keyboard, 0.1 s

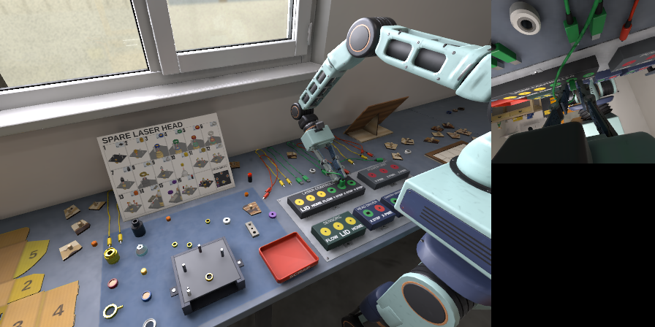R 300 528 675, 35 55 -76, 92 -3 40, 22. Base. Camera 587, -2 57 82, 100 4 0

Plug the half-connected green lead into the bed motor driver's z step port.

> d3 r12 w11 i3 e1 l4
